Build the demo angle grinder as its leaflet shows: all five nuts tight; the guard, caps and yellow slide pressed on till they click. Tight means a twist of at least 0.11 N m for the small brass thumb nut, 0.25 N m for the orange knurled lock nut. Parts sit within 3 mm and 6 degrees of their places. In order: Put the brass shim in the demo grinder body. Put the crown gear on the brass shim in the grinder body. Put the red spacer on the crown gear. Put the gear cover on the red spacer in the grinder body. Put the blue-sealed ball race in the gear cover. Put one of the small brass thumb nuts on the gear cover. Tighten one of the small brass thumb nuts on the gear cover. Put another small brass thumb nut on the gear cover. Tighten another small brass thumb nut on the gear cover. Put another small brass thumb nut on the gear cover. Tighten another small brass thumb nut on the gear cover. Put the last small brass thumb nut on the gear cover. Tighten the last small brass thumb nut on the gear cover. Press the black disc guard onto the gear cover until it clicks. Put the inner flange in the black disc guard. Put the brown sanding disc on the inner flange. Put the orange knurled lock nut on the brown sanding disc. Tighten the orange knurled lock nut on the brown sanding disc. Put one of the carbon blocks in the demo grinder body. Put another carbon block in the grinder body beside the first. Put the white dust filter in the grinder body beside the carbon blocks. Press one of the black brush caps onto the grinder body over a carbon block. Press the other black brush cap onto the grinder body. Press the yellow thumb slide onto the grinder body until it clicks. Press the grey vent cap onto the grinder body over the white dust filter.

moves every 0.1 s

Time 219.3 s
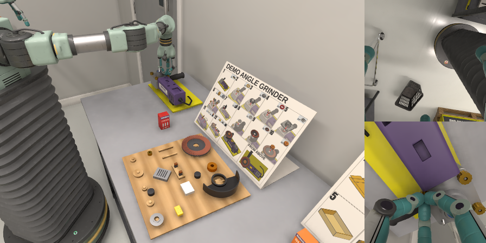C537 R483634541501600501413500549005t500490647i508503648m488504649e457568475 L294577562500600500595500468142t500582647i571459647m429459647e227539555

Ri501517503
Ri500516503m503500499
R498504500i500516502m509499496
R498503500i501515502m510499496
R498502500
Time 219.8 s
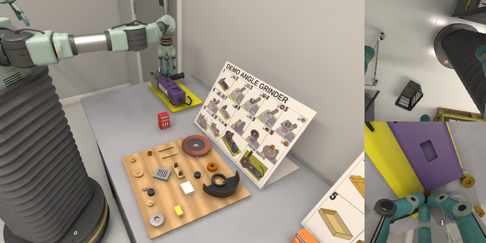C537 R484634541501600501411500546005t500490647i506509647m490505648e457568475 L294576562500600500595500468142t500582647i571459647m429459647e227538555

R498501499
R498500499
R498499498i503510502
R499499498i505505502
R499496498i504497501
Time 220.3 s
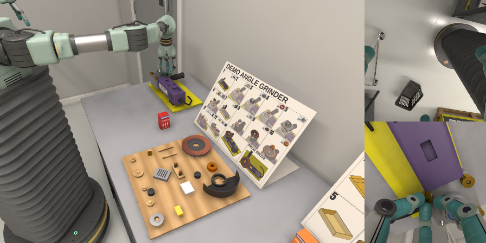C537 R484634541501600501411500546010t500491647i509517649m492505647e458568474 L294576562500600500595500468142t500582647i571459647m429459647e227538554

R497490500499500501500i500492499
R496488500i499489498
hold
hold
hold
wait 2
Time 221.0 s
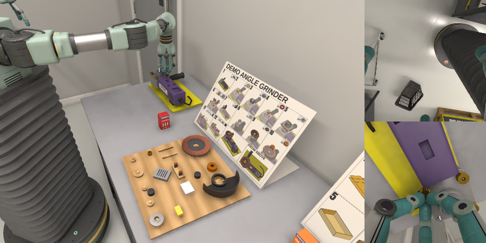C537 R483631541500600500411500546004t500491647i509506647m492505647e457566475 L294576562500600500595500468142t500582647i571459647m429459647e227538554

R499498499499487500500t500497499i502501499m497502499
R499498499499473500500t500495499i503501499m496502499
R498498500500465500500t500496500
R498499500500463500500t500501500i501500500m500500501
R498498499500463500500t500506498i493496497m507496497
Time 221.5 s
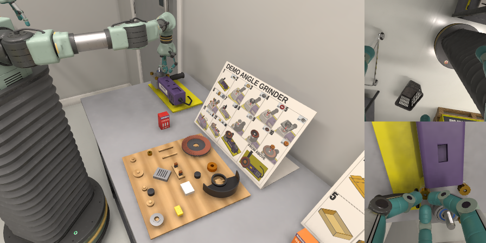C537 R483631541500600500400500509010t500487646i511506646m488507646e457565475 L294576562500600500595500468142t500582647i571459647m429459647e227538555

R499498499500463500500t500503500i498499500m502499500
R499498499501464500500t500505498i494497497m506496496
R499500499500466500500t500511494i487492491m514492491
R498506499500477500500t500501499i498499499m502499499
R498512500500489499500t500506497i492495496m508496496
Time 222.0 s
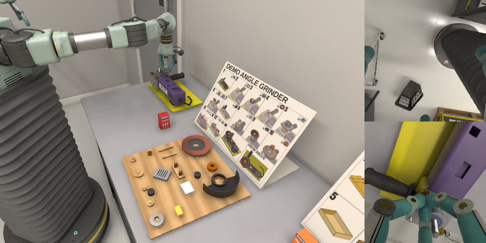C537 R483632541500600500410500456000t500492645i506503644m494503644e457565476 L294576562500600500595500468142t500582647i571459647m429459647e227538555

R498515499t500511494i485492491m514492491
R498513499i485492490m515492490
R498512498t500508496i489494493m511494493
R498515498t500507497i490494494m510494494
R497518498499500501500t500508496i489494493m511494493
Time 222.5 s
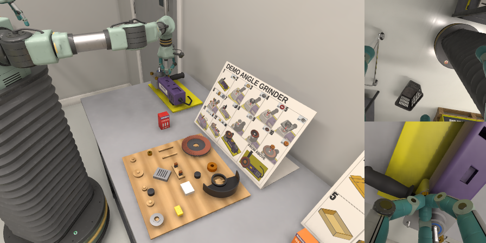C537 R483635541502600501411502454000t500493644i506503644m494503644e457567476 L293576562500600500595500468142t500582647i571459647m429459647e227538555

R497520497499503502500 L502500501
R497520497498519502500i488493493
R498520497498538502500t500510495i486493491m513493491
R498520497498550502500t500508497i488494494m510494494
R498519497499554502500t500508497i490496496m508496496
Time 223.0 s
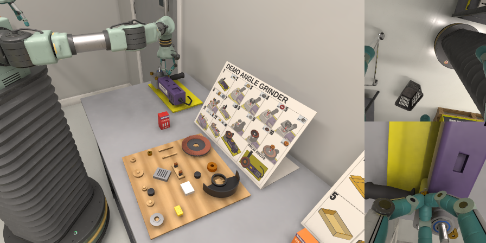C537 R483635541501600502401502490000t500492644i507502643m496502643e457568476 L293577562500600500595500468142t500582647i571459647m429459647e227539555

R498519497499555502500t500509496i488496495m509495495
R498519496499555502500i487496494
R498519497498555502500t500511495i485496493m510494493
R498519497498552502500t500511495i484496493m511493493
R497519497498535502500t500512494i484495492m511492492
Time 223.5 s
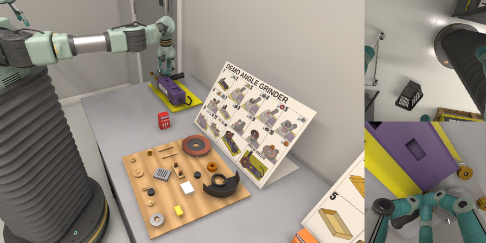C537 R483635542502600501428501569000t500492644i508500643m497503643e457569476 L293577562500600500595500468142t500582647i571459647m429459647e227539555

R496519496499517502500i483495491m512492491
Rt500513493i482495490m513491490
Rt500514493i482494490m514491490
Rt500514492i481493489m515490489
R496517496
R496510497
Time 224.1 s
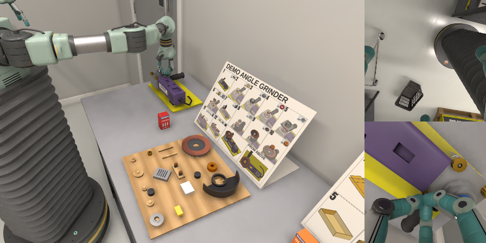C537 R483635542502600501438500579000t500492644i507500643m497503643e457570476 L293577562500600500595500468142t500582647i571459647m429459647e227539555

R497502498
R497492498t500515492i480493488m516490488
R497485498
R498484498t500515492i481493488m516491488
R498489497t500513493i483493489m514491490
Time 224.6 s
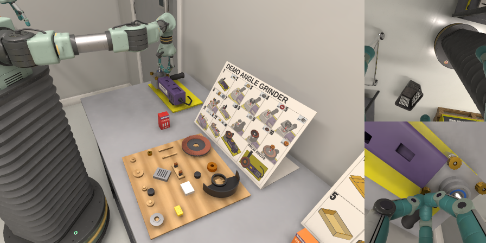C537 R483632541500600500438500579000t500493645i507501644m496503643e457568475 L294577562500600500595500468142t500582647i571459647m429459647e227538555

Rt500511494i484494491m513492491
Rt500498502i501504503m496501503
R499499500t500501500i497501500m501498500
Rt500498501i501503502m497501502
hold
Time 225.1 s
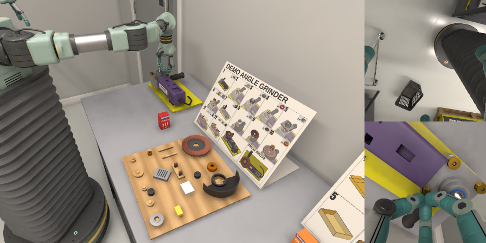C537 R483631541500600500439500579001t500490646i508503646m493504646e457567475 L294577562500600500595500468142t500582647i571459647m429459647e227538555

R498498499500490500500t500495500i504504501m494503501
R498498498500471500500
R499498499500455500500
R499498499500448500500
R499498500500447500500t500502500i497498499m502498499
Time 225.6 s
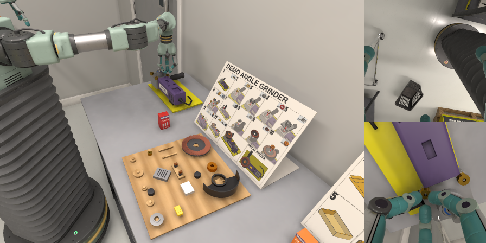C537 R483631541500600500406500534011t500486646i512507647m488507647e457566475 L294577562500600500595500468142t500582647i571459647m429459647e227538555

R499499499500447500500t500509496i488493493m512493494
R499499499500447500500t500502500i497499499m502499499
R498498499500446500500t500508496i490494494m510494494
R498502499500456500500t500499502i502501502m499501502
R498509499500475500500t500503499i496498498m504498498
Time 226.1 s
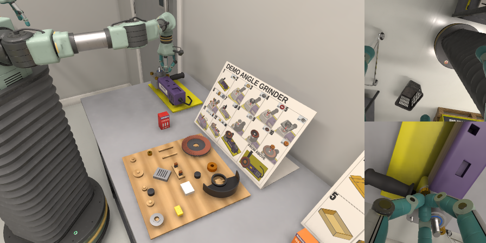C537 R483632541500600500410500456001t500491646i507504645m493504645e457565476 L294577562500600500595500468142t500582647i571459647m429459647e227538555

R498514499t500510495i487493492m513493492
R499514499t500501499i498499499m502499499
R499512499t500506497i492496496m508496496
R498514498t500507497i490494494m510494494
R498517498t500508496i488493493m512494493
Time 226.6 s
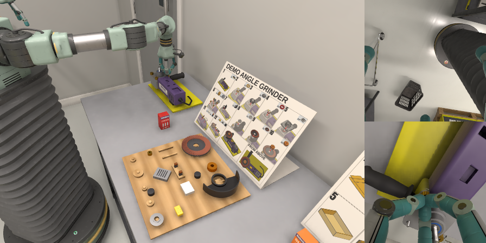C537 R483635541501600501411501454000t500493644i506503644m494503644e457567476 L293576562500600500595500468142t500582647i571459647m429459647e227538555

R498519498499500500500t500509496
R498520497499510501500m512493493
R498520497499529501500i487493492m513493492
R498520497498545502500t500510496
R498520497498553502500t500509496i487494493m511494493
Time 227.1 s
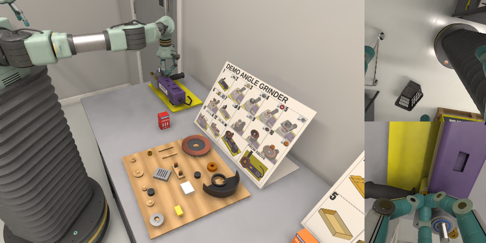C537 R483635542502600502401502490000t500492645i506502643m495502643e457568476 L293577562500600500595500468142t500582647i571459647m429459647e227539555

R498519496499554502500t500507497i491497496m507496496
R498519495499555502500t500508496i489496495m508496495
R498519495498555502500t500509496i488496495m509495495e498508503
R497519494498555503500t500510495i487496494m510495494
R497519495498545502500t500511495i486495493m511494493
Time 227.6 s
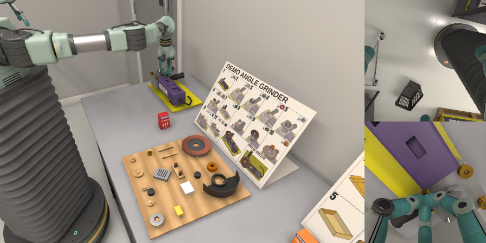C537 R483635542502600502427500569000t500491645i507501643m495502643e457569476 L293577562500600500595500468142t500582647i571459647m429459647e227538555

R496519495498527502500i485494492m512493492
R495519495498511502500t500512494m513493492
Rt500513493i484493491m514492491
Rt500514493i483493490m515492490
hold
R495514495
R496506496m515491490
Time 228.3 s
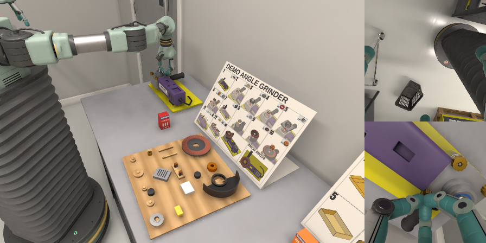C537 R484635542502600502438500579000t500492645i506501643m495502643e457569476 L293577562500600500595500468142t500582647i571459647m429459647e227538555

R497497497
R497488497m515492490
R496484497t500512493i485493490m514492490
R497486498t500511494i486493491m513493491
Rt500499501i500501501m499501501
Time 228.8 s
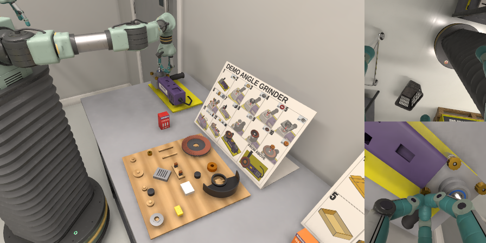C537 R483631541500600500439500579000t500492645i506502644m495503644e457567475 L294576562500600500595500468142t500582647i571459647m429459647e227538555

Rt500504499i495498498m505498498
Rt500508496i490495494m510495494
Rt500499501i502502502m498501502
hold
R498497497500499500500t500494501i506504502m494504502
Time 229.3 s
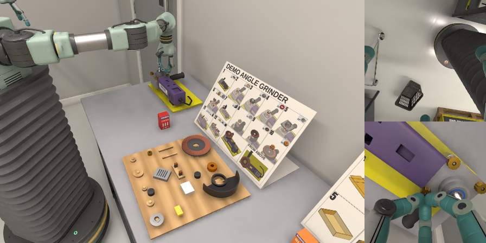C537 R483631541500600500439500579002t500491647i508504646m493504646e457566475 L294577562500600500595500468142t500582647i571459647m429459647e227538555

R498492490500496500500t500489500i510506500m490506500
R497487481500491500500
R496487468500486500500i506504500
R495492458500482500500
R495496452500480500500
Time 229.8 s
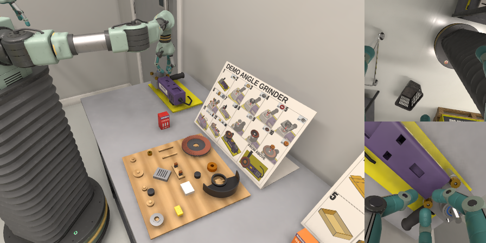C537 R482628531500600500427500568024t500480647i517510647m483510646e461564463 L294577562500600500595500468142t500582647i571459647m429459647e227538555

R495499452500479500500
R494500452500479501500
R494501452500479501500
R494501452500479500500
R494501453500479500500
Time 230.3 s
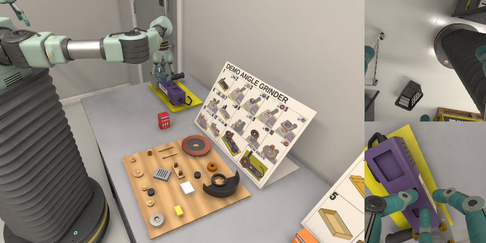C537 R480628509500600501408500539024t500480647i517510647m483510646e463565440 L294577562500600500595500468142t500582647i571459647m429459647e227538555

R494501453499479500500
R494502453499479500500
R494503452499479500500
R494503452500479501500
R494503452500479501500
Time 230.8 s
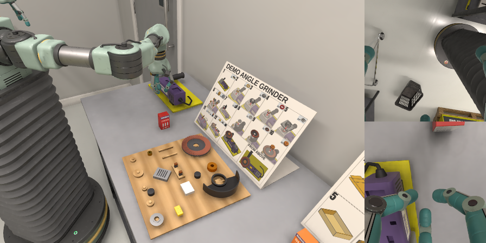C537 R478630486500600500400500506024t500480647i517510647m483510646e459568418 L294577562500600500595500468142t500582647i571459647m429459647e227538555

R495504453500479500500e484508460
R494504453500479500500
R494505453500479500500
R494505453499479500500
R495506453499479500500
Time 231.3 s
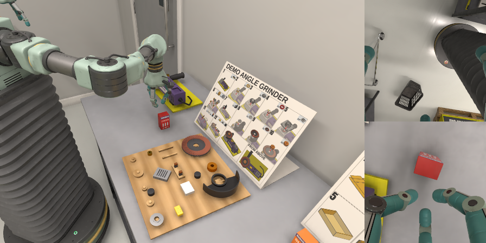C537 R476633464500600500404500471024t500480647i517510647m483510646e451570398 L294577562500600500595500468142t500582647i571459647m429459647e227538555

R494506453500480500500e477500465
R494506453500480500500e476501467
R494507453500479500500e474499467
R495508453500479500500e474497470
R495509454500479500500e473496471
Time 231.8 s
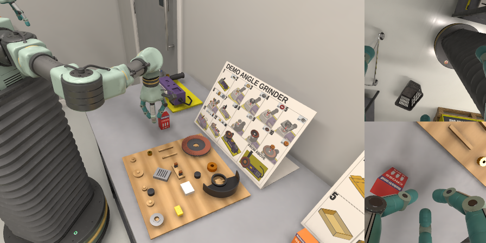C537 R474637442500600500419500441024t500480647i517510647m483510646e439570382 L294576562500600500595500468142t500582647i571459647m429459647e227538555

R495510454500479500500e474497475
R494511454500479500500
R494513455500479500500
R495516458499480500500
R496517464500482500500e481501486
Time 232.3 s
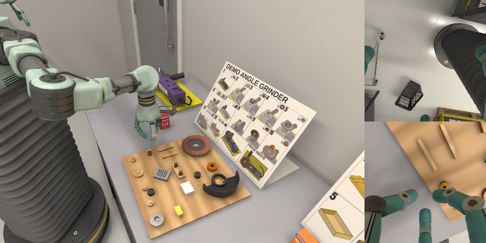C537 R472643421500600500443500418024t500480647i517510647m483510646e426567371 L294577562500600500595500468142t500582647i571459647m429459647e227538555

R497517474500485500500
R497515484500489499500
R498509493500494499500
hold
R499500499
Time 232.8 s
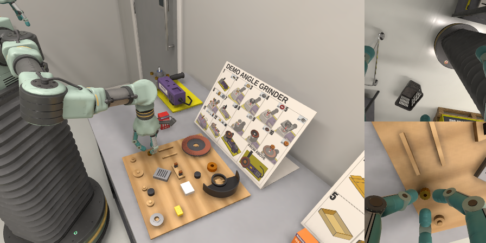C537 R471649414500600500457500410024t500480647i517510647m483510646e423569368 L294577562500600500595500468142t500582647i571459647m429459647e227538555

hold
hold
R499503499
R498508499
R498510500
R499509500
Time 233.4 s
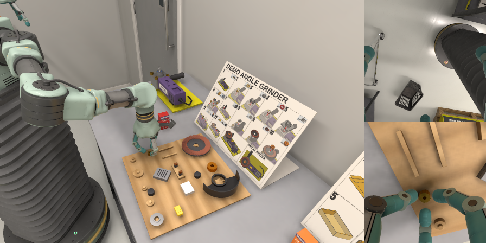C537 R471652414500600500457500410024t500480647i517510647m483510646e423570368 L294577562500600500595500468142t500582647i571459647m429459647e227538555

R499506500
R499504500
hold
R499500499
R499499499
Rt500505500i496497500m504498500
